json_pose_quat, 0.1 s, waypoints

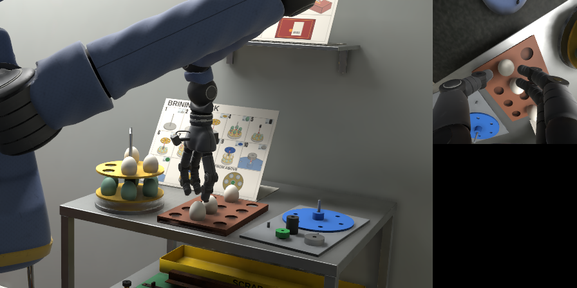R 615 -26 900, 1 0 -100, 10 99 0, 49, tips 0 -36 177, 15 35 178, -15 35 179. Base. Camera -305 -1405 1358, 56 80 -20, 82 -57 4
{"arm": {"position": [0.615, -0.026, 0.900], "rotation": [0.003, 0.051, 0.999, 0.002], "gripper": 0.049, "thumb": [0.000, -0.036, 0.177], "index": [0.015, 0.035, 0.178], "middle": [-0.015, 0.035, 0.179]}, "base": [0.000, 0.000, 0.000]}

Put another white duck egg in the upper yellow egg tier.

{"arm": {"position": [0.615, -0.026, 0.865], "gripper": 0.047, "thumb": [0.000, -0.034, 0.177], "index": [0.015, 0.033, 0.178], "middle": [-0.015, 0.032, 0.179]}, "base": [0.000, 0.001, -0.001]}
